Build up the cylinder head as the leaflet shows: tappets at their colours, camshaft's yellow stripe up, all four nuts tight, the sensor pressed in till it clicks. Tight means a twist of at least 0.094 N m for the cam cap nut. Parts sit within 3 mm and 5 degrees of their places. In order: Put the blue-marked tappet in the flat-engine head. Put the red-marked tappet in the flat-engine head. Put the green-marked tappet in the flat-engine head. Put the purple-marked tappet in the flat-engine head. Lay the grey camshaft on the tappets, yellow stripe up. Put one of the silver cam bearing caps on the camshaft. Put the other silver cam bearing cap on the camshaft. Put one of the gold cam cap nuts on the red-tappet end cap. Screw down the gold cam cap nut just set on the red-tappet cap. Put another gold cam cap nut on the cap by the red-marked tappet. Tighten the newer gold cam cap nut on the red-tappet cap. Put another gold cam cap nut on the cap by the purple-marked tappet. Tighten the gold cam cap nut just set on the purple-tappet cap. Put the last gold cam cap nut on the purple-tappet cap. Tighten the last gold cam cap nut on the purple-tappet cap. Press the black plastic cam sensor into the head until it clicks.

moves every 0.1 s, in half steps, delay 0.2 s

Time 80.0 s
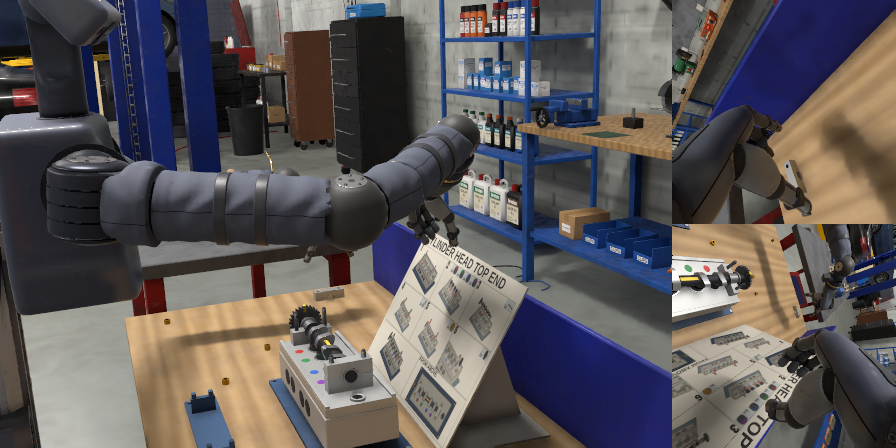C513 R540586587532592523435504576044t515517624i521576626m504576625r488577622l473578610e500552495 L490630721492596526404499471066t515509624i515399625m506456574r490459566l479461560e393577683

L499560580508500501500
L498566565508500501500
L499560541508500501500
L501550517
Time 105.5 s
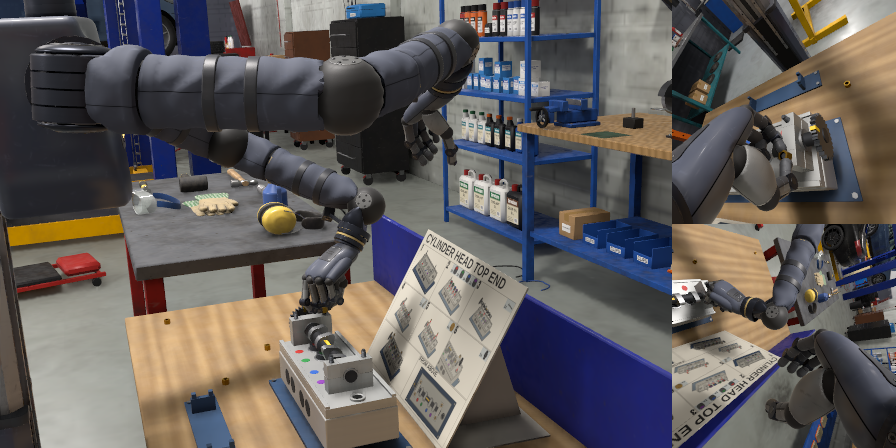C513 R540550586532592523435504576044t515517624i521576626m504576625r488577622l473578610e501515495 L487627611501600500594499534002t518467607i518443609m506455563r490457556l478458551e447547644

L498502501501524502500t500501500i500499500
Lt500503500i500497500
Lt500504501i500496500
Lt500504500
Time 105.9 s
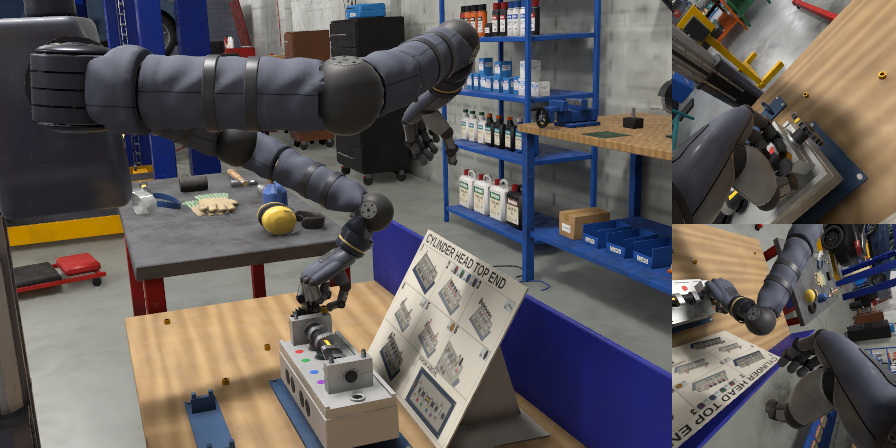C513 R540550586532592523435504576044t515517624i521576626m504576625r488577622l473578610e501515495 L487627611500600500600500508003t518467607i518442609m506455563r490457556l478458551e449547640

Lt500502500i499496500m500500502r500501501l500501501
L500498500500484500500t499499499i499497499m500501506r500500503
L502498499500442500500r500501504l501502505e485502527
L503500500500406500500i500500499m500500506r500503504l501501504
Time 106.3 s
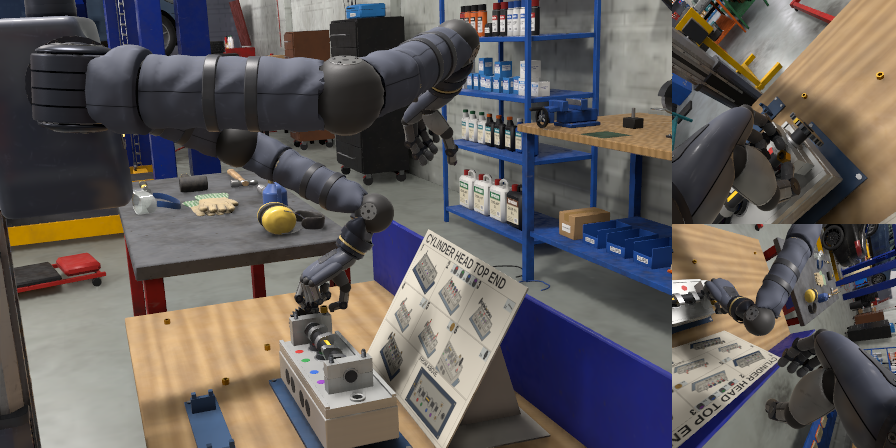C513 R540550586532592523435504576044t515517624i521576626m504576625r488577622l473578610e501515495 L487627611500600500600500509010t518472607i518438609m506456564r490458557l478459551e449547640

L504500502500392500500t500499500m500500506r500502506l501501506
L502500503499390498500
L502500503499390498500m500500502l500501504e428510577
L501500502500388500500m500500501r500500502l500500502
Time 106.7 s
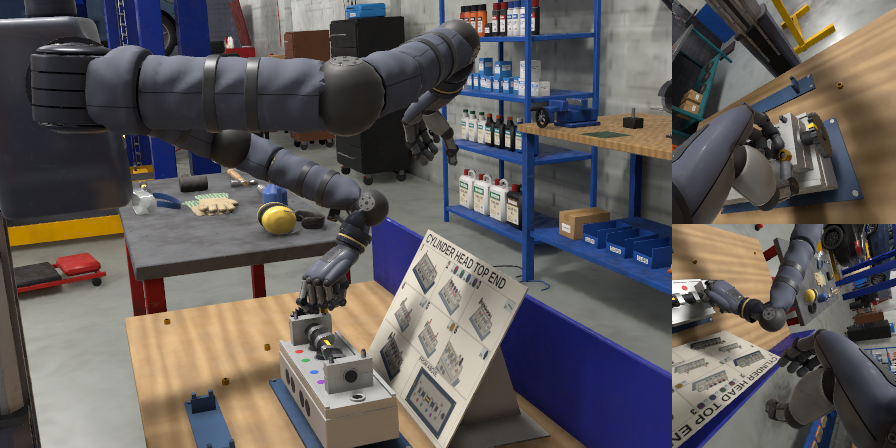C513 R540550587532592523435504576044t515517624i521576626m504576625r488577622l473578610e501516495 L488627611500600501565500576008t517470606i518437608m506457573r490460564l479460557e440550652

L501498502500388500500l500500501
L501498502499394498500m500500501
L502498503498402497500e432492553
L500500503499410498500
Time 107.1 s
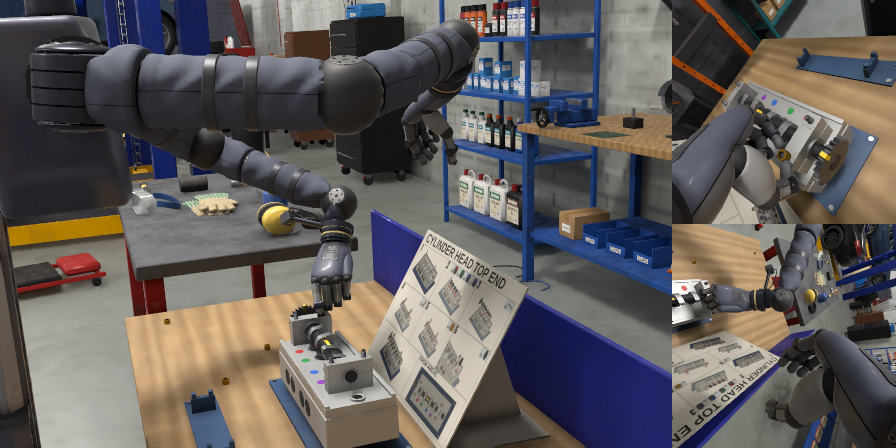C513 R540550586532592523435504576044t515517624i521576626m504576625r488577622l473578610e501515495 L488627612499600501500499600007t518469607i518437608m506457574r490460566l478461559e423551666

L500498503499420498500e454494529
L497498500499426498500
L499500498499430498500e459520507
L499500498500430500500
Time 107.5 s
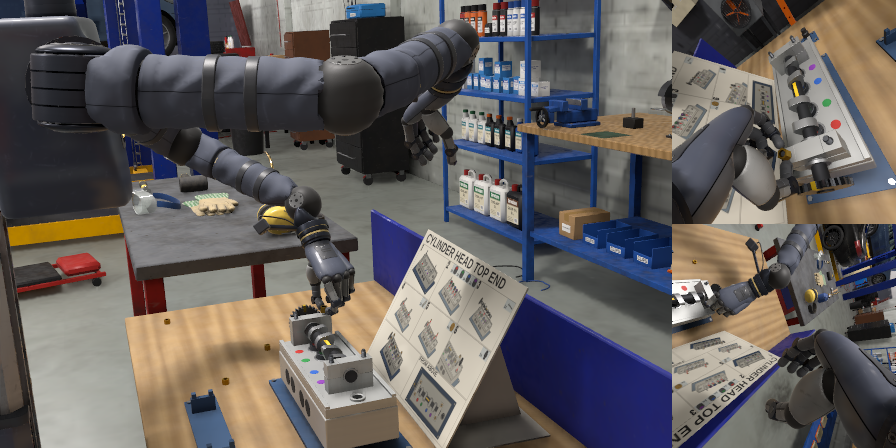C513 R540550587532592523435504576044t515517624i521576626m504576625r488577622l473578610e501515495 L489627613499600500441499581007t518469607i518437608m506457574r490460566l478461559e413550672

L498500501500428500500
L498500501502418499500
L498500501502402499500
L498498501502392499500
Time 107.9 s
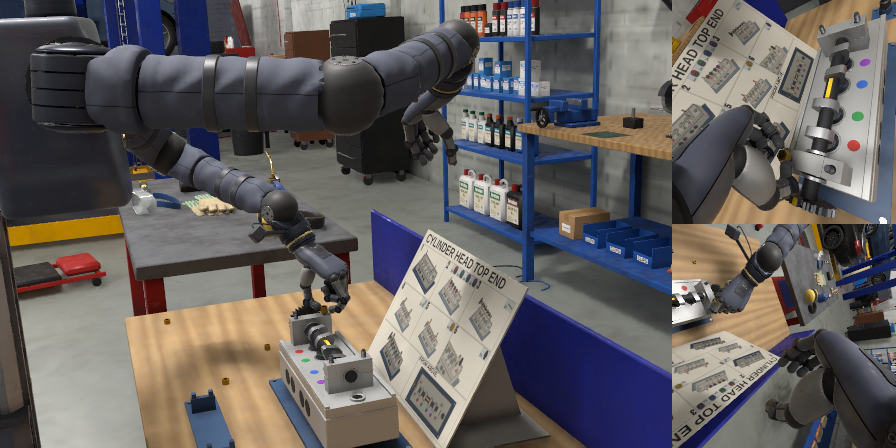C513 R540550587532592523435504576044t515517624i521576626m504576625r488577622l473578610e501515495 L488628613499600500405499532007t518469607i518437608m506457574r490460566l478461559e404560669

L498500501502390499500
L497500500503388500500e510570406
L496502501501388502500
L496502498501388502500
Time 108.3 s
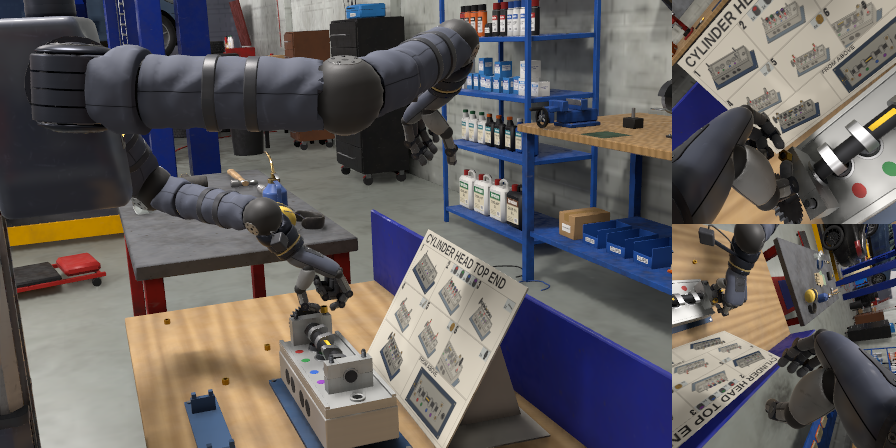C513 R540550586532592523435504576044t515517624i521576626m504576625r488577622l473578610e501515495 L488627613500600499411500455007t518469607i518437608m506457574r490460566l478461559e401576653

L495502497502390503500e545538386
L496500495502420503500i500505500
L499500496502468503500
L499502498501502502500
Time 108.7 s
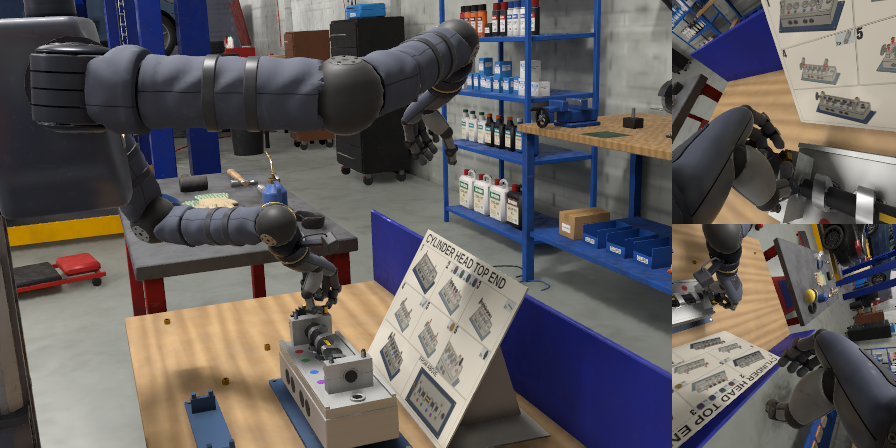C513 R540550586532592523435504576044t515517624i521576626m504576625r488577622l473578610e501515495 L487627613501600499464499407007t517470607i518438608m506457574r490460566l478461559e408584632

L498500501501512502500i501505500
L498500501501536502500i501505500
L501500502500572500500i501505500e472478575
L503500500500596500500t500497499i500502499
